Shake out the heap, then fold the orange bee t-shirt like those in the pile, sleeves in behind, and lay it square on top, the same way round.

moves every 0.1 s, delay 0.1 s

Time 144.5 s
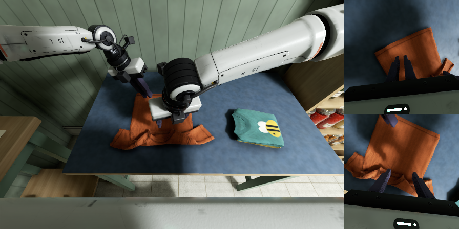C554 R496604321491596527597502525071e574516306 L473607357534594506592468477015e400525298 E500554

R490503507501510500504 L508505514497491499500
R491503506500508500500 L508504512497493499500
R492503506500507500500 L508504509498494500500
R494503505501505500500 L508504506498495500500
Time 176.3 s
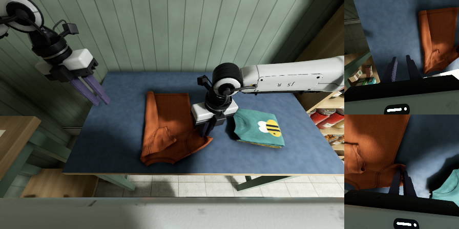C554 R530618315500600499597500526010e600533297 L437588331518598500598482499031e376518274 E500554

R497502499
R497502499500500500495
R497502499
hold
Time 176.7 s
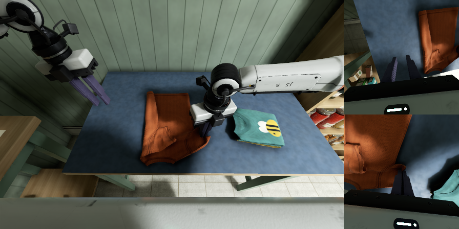C554 R529618315500600499597500526003e600533298 L437588331518598500598482499031e376518274 E500554

R499503499
hold
hold
R500502500
hold
R500503500
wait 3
R500493500500502500500
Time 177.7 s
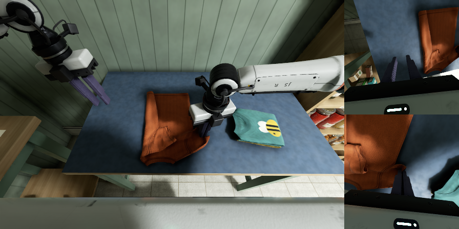C554 R528618315500600499597500526003e599533298 L437588331518598500598482499031e376518274 E500554

R499486499500503500500
R497484499500504500500
R496485499500504500500
R495485500500504500500
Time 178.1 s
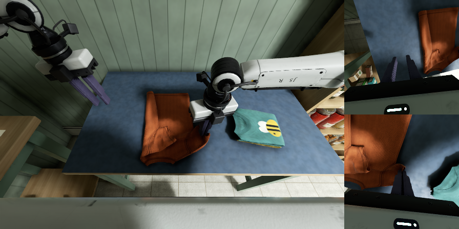C554 R528613315500600500598501522003e599531298 L437588331518598500598482499031e376518274 E500554

R493485500500504500500
R492486499500504500500
R491487499500504499500
R490488500500504499500
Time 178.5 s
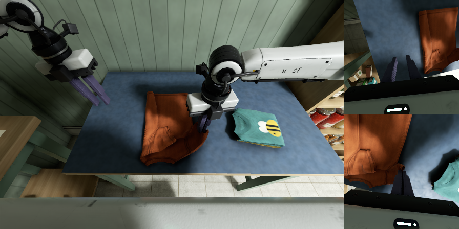C554 R525607315499600500599501516003e598528299 L437588331518598500598482499031e376518274 E500554

R488489500500504500500
R487490499500504500500
R487491500500504500500
R486492500500504499500
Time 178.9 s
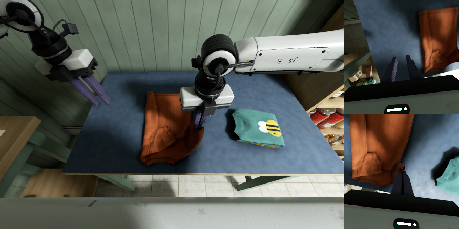C554 R520602314500600500600500510003e593525301 L437588331518598500598482499031e376518274 E500554

R485493500500504498500
R485495500500504497500
R485496499500504497500
R484497499500504497500
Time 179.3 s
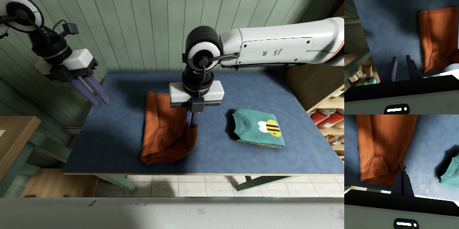C554 R513599314503600500600497504003e585523304 L437588331518598500598482499031e376518274 E500554

R484499500501504497500
R483500500501504497500
R483501500501503497500
R484503500500503497500
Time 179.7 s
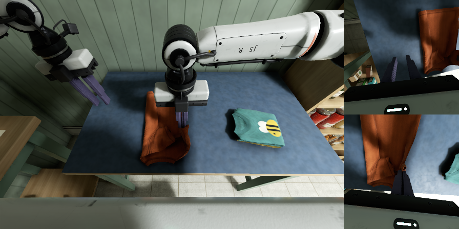C554 R506598314508600500600492498003e575522307 L437588331518598500598482499031e376518274 E500554

R485504500500504497500
R485505499501504497500
R485506499501504497500
R485508499501504497500
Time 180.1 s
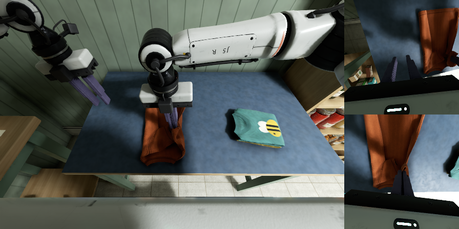C554 R499599314513599500599487493003e565522308 L437588331518598500598482499031e376518274 E500554

R486509499501504497500
R488510500501504497500
R489511500501504497500
R489512500500503497500
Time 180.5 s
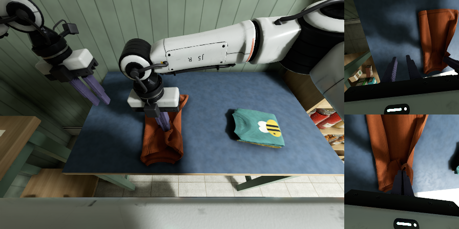C554 R493603313518598500597482486003e555524308 L437588331518598500598482499031e376518274 E500554

R490512499501503497500
R492512499501503497500
R494510500501503498500
R496508500501503499500
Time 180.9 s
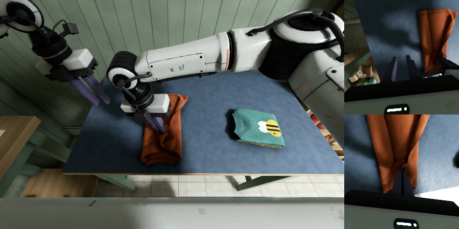C554 R489609313523597500596477482003e547527308 L437588331518598500598482499031e376518274 E500554

R497508500501502499500
R498507500500502498500
R498505499
R499503500
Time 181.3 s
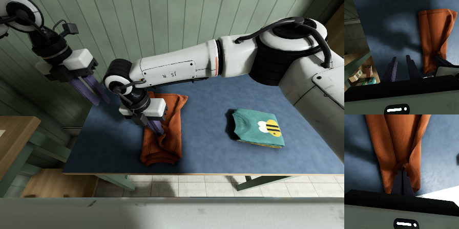C554 R487612313525597500594475478003e543529307 L437588331518598500598482499031e376518274 E500554

hold
hold
R500500500
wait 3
R500500500500500500510
R500500500500500501517
R499499500500500502500
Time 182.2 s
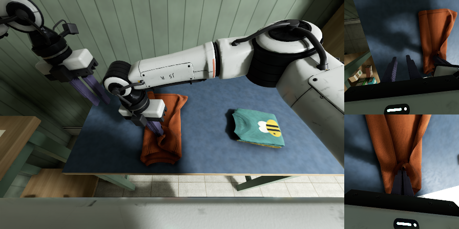C554 R487613313525597500594475478003e543530307 L437588331518598500598482499031e376518274 E500554

R499499500501499502500
R499500500501499502500
R499500499500500502500
R497500498499500503500
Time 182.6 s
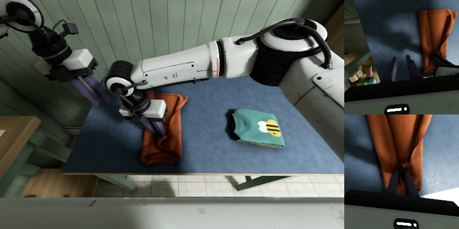C554 R487613313522597501595478479020e544530308 L437588331518598500598482499031e376518274 E500554

R496500498500500504500
R494500498500499505500
R492500497500499505500
R490501496500499506500
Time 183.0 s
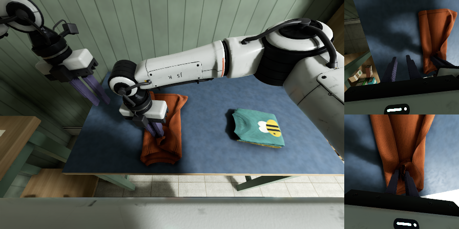C554 R485613312517599500596484479020e547530308 L437588331518598500598482499031e376518274 E500554

R489501496500498506500
R489501497499498506500
R490500497499498506500
R491500497500498505500e503500501
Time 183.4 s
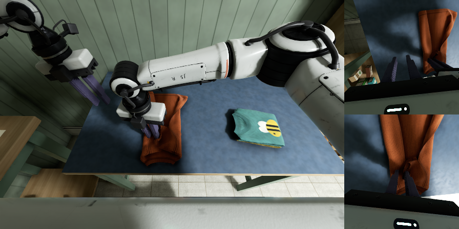C554 R480613311508600500598492481020e549531308 L437588331518598500598482499031e376518274 E500554

R492501497500498504500e501498500 Le500500500
R494501498500498503500
R496500499500498502500
R498495500
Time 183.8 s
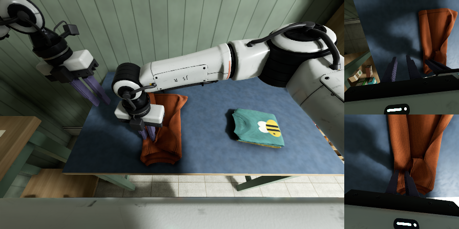C554 R477613310502600500599498485020e549531308 L437589331518598500598482499031e376518274 E500554

R500492500500499500500
R501486501500499500500
R501481501500498500500
R501479502
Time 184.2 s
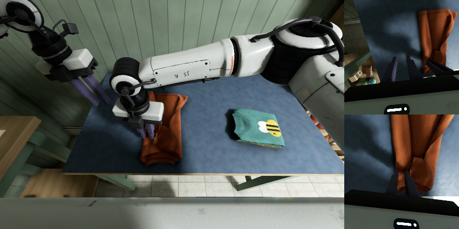C554 R476610310501600500599499486020e550529308 L437588331518598500598482499031e376518274 E500554

R502480502500499500500
R501484502
R502489502
R503494504
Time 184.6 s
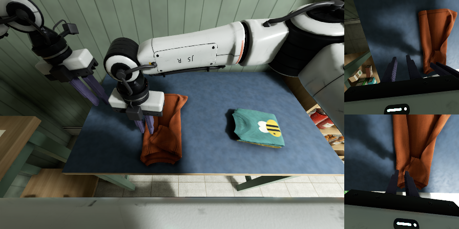C554 R477601310500600501599500488020e551525308 L437588331518598500598482499031e376518274 E500554

R505498506500499500503
R508500509
R512501512
R515501515
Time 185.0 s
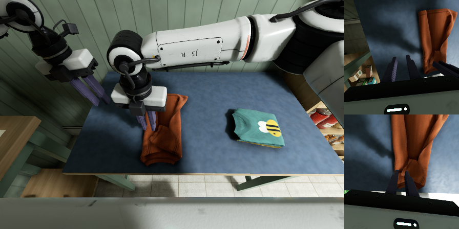C554 R479600313500600500599500489020e554524308 L437588331518598500598482499031e376518274 E500554

R517500517500500500503
R518500519
R520500521
R523500523
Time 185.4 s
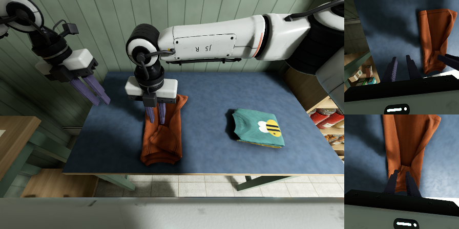C554 R486600320500600500599500489026e560524309 L437588331518598500598482499031e376518274 E500554

R524500524500499500505
R524500524
R524500524500500500503
R525500525
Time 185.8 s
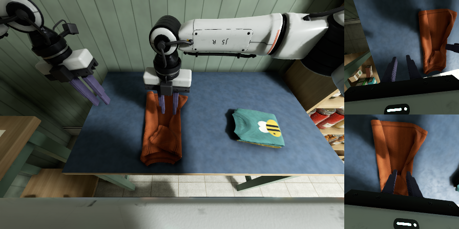C554 R497600331500600500600500490031e568525308 L437588331518598500598482499031e376518274 E500554

R525501525
R524501524
R523500523500500499505
R522500522
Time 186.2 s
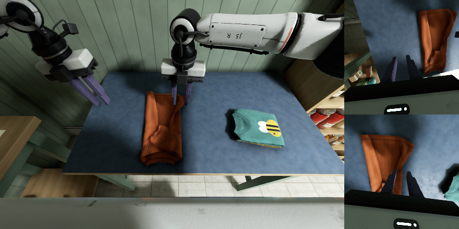C554 R508600342500600500599500490034e574526307 L437588331518598500598482499031e376518274 E500554

R521500521
R519500519501500500500
R516499517501500500503
R513500514
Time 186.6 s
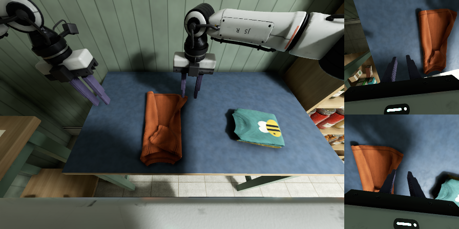C554 R517600351500600500599500490039e577527307 L437588331518598500598482499031e376518274 E500554

R511500511
R508500508
R505500505
R502500502
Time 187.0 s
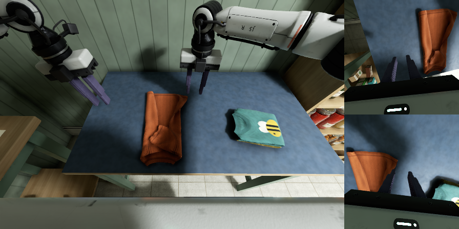C554 R522600356500600500599500490042e578527306 L437588331518598500598482499031e376518274 E500554

hold
hold
R498501502500501500500
R495504504500504500500
R492508506500507500500
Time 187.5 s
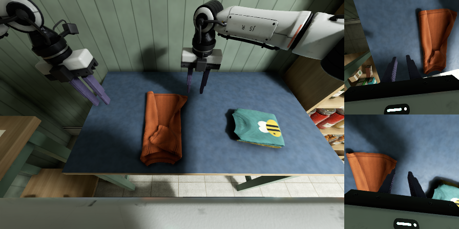C554 R522600357500600500599500489042e577527307 L437588331518598500598482499031e376518274 E500554

R491510508500508500500
R490511509500509500500
R490512509500510501500
R491512507500508501500
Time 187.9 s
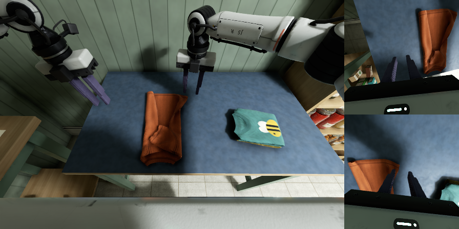C554 R518604360501600500597499478042e571530308 L437588331518598500598482499031e376518274 E500554

R494512505500505500500
R497511504
R498510502
R499511501
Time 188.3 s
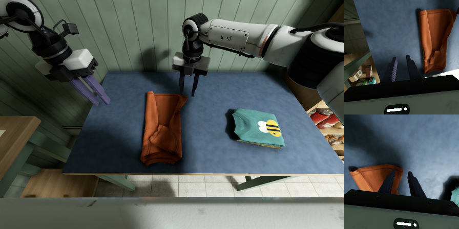C554 R516609363500600499595500469042e567533309 L437588331518598500598482499031e376518274 E500554

R499512500
R499511501
R500509501
R500507500
